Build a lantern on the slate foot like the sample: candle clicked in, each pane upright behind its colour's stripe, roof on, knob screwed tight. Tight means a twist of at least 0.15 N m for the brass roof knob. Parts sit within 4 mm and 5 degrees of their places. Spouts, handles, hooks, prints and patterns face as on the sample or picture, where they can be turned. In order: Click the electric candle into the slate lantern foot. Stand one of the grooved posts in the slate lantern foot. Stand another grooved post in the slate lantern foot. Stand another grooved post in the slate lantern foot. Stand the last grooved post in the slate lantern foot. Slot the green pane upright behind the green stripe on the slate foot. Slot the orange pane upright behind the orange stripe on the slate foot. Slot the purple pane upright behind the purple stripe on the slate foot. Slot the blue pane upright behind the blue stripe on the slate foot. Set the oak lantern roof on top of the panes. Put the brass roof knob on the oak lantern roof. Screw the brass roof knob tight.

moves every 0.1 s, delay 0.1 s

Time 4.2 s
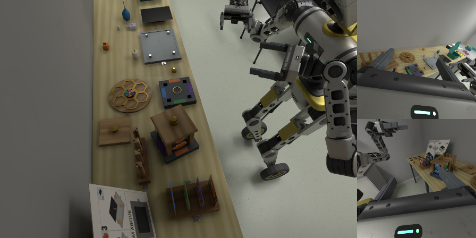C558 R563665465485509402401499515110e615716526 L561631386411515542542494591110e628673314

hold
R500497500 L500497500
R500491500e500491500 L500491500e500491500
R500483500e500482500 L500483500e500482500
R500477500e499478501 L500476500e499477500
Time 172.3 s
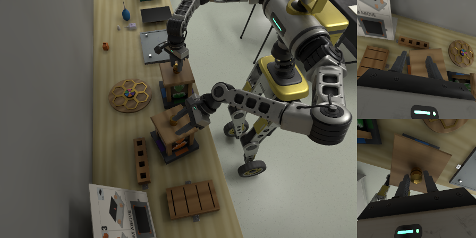C558 R497697440500600500419500559037e524646507 L496683353430571487481500598050e590624318

R500500500500446500500
R500500500500446500500
R500500500500447500500
R500500500500447500500
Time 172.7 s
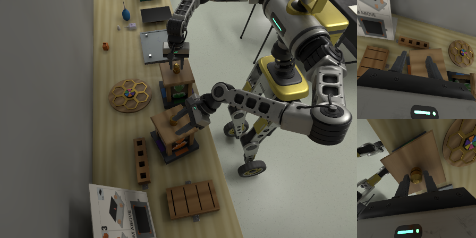C558 R497698440500600500402500482037e524645507 L496683353430571487481500598050e590624318

R500500500500446500500
R500500500500446500500
R500500500500447500500
R500500500500447500500
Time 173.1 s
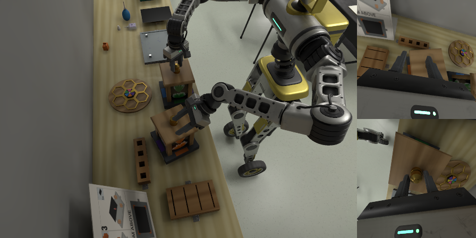C558 R497697440500600500444500417037e524644507 L496683353430571487481500598050e590624318

R500500500500446500500
R500500500500446500500
R500500501501447500500
R500500501501447500500
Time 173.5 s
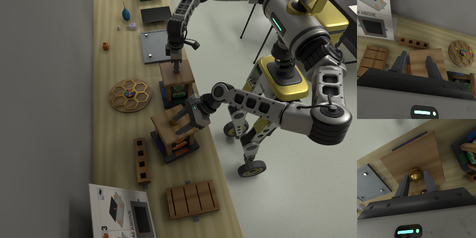C558 R497697440500600500521500402037e524644507 L496683353430571487481500598050e590624318

R500500500500448500500
R500500499500455500500
R500499500500466500500
R500499500500481500500
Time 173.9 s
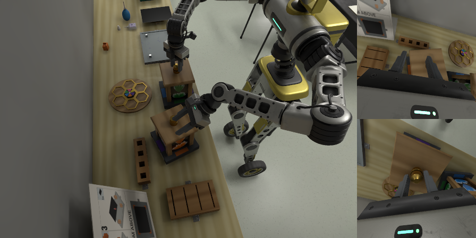C558 R497697440500600500580500440037e524643507 L496683353430571487481500598050e590624318

R500500500500493500500
hold
hold
R500500500500501500497
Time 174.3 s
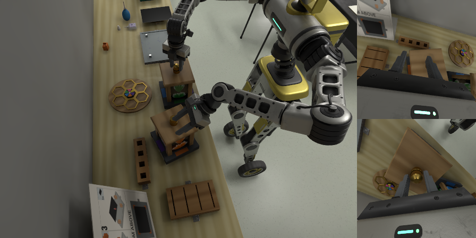C558 R497697440500600500586500449037e524643507 L496683353430571487481500598050e590624318

hold
R500500500500500500497
hold
R500500500500500500497
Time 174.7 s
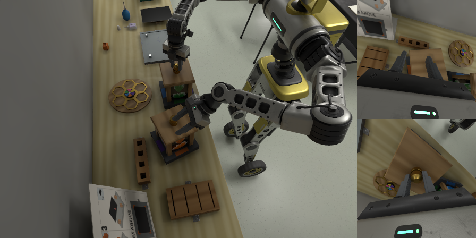C558 R497697440500600500586500449031e524643507 L496683353430571487481500598050e590624318

hold
R500500500500500500497
hold
R500500500500502500497
R500500500500513500500
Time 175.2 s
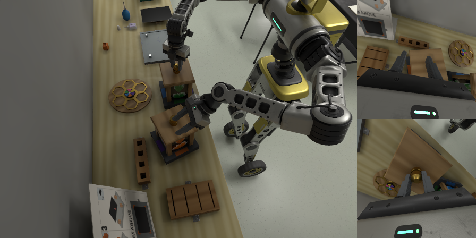C558 R497697440500600500584500446028e524643507 L496683353430571487481500598050e590624318

R500500500500527500500
R500500500500540500500
R500500500500549500500
R500500500500553500500
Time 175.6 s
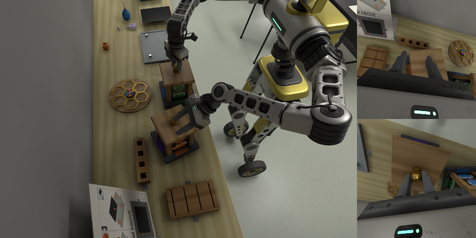C558 R497697440500600500545500411028e524644507 L496683353430571487481500598050e590624318

R500500500500554500500
R500500500500554500500
R500500500500554500500
R500500500500554500500
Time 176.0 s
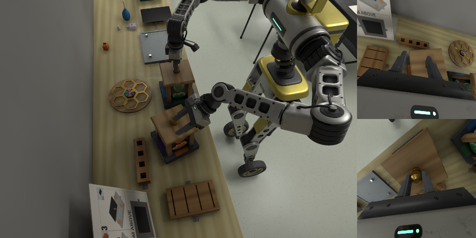C558 R497697440500600500467500406028e524645507 L496683353430571487481500598050e590624318

R500500500500553500500
R500500500500553500500
R500500500500554500500
R500500500500554500500
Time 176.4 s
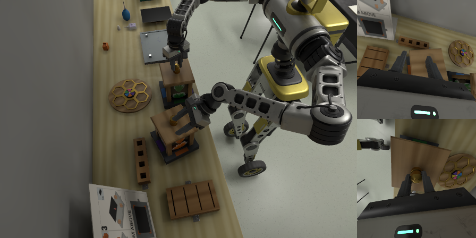C558 R497697440500600500409500459028e524646507 L496683353430571487481500598050e590624318

R500500500500554500500
R500500500500554500500
R500500500500553500500
R500500500500553500500
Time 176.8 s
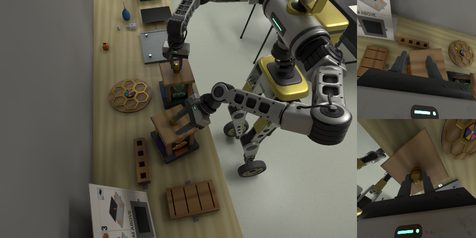C558 R497697440500600500407500537028e525647507 L496683353430571487481500598050e590624318

R500500500500554500500
R500500500500554500500
R500500500500554500500e500500500
R500500500500554500500
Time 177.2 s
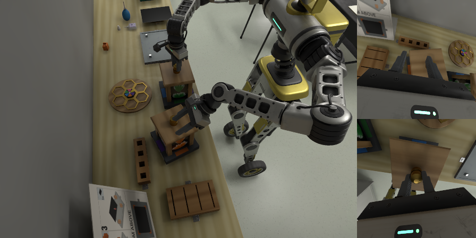C558 R497698440500600500463500593028e525648507 L496683353430571487481500598050e590623318

R500500500500554500500
R500500500500553500500
R500500500500553500500
R500500500500554500500
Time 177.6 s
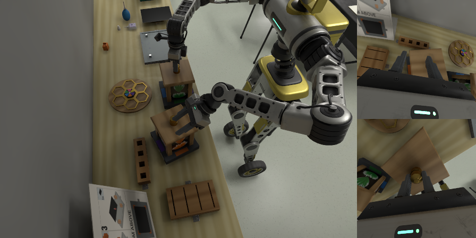C558 R497698440500600500541500591028e525649507 L496683353430571487481500598050e590623318

R500500500500554500500
R500500500500554500500
R500500500500552500500
R500500500500545500500
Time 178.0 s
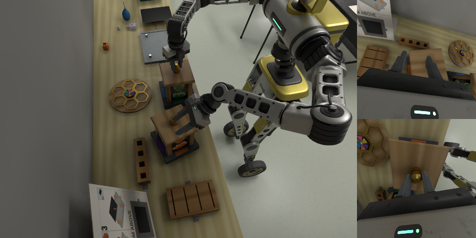C558 R497698440500600500594500535028e525651507 L496683353430571487481500598050e590623318

R500500500500535500500
R500500500500519500500
R500500500500506500500
hold
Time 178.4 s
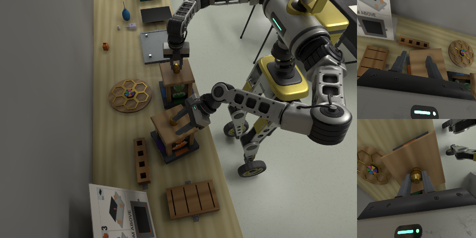C558 R497698440500600500600500502028e525651506 L496683353430571487481500598050e590623318

hold
R500500500500487500509
R500500500500472500500
R500500500500459500500
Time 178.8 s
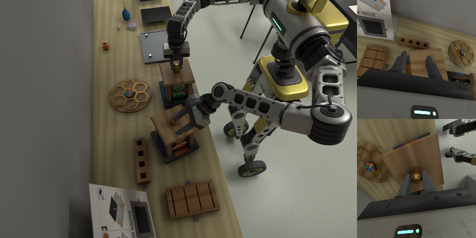C558 R497698440500600500598500522037e525651507 L496683353430571487481500598050e590623318

R500500500500451500500
R500500500500447500500
R500500500500446500500
R500500500500447500500
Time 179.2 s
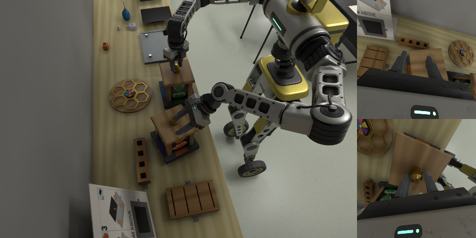C558 R497698440500600500555500584037e525649507 L496683353430571487481500598050e590623318

R500500500500447500500
R500500500500446500500
R500500500500446500500
R500500500500447500500
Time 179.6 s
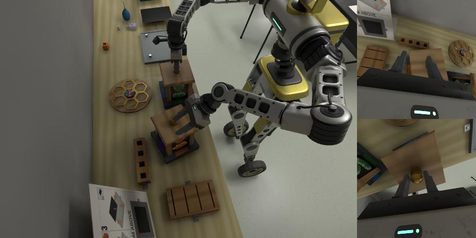C558 R497698440500600500478500597037e525648507 L496683353430571487481500598050e590623318

R500500501500447500500
R500500501500446500500
R500500500500446500500
R500500499500447500500
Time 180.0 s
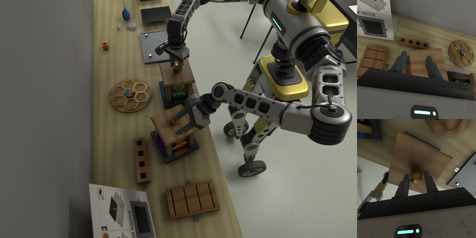C558 R497698441500600500414500552037e524647507 L496683353430571487481500598050e590623318

R500500499500447500500
R500500500500446500500
R500500501500446500500
R500500501500447500500
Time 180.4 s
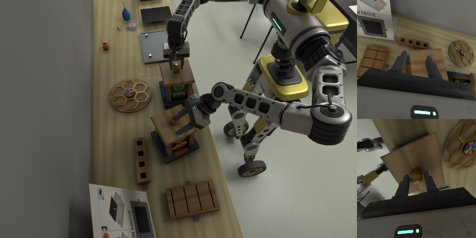C558 R497698441500600500403500474037e524646507 L496683353430571487481500598050e590623318

R500500500500447500500
R499500499500446500500
R499500500500446500500
R500500500500447500500
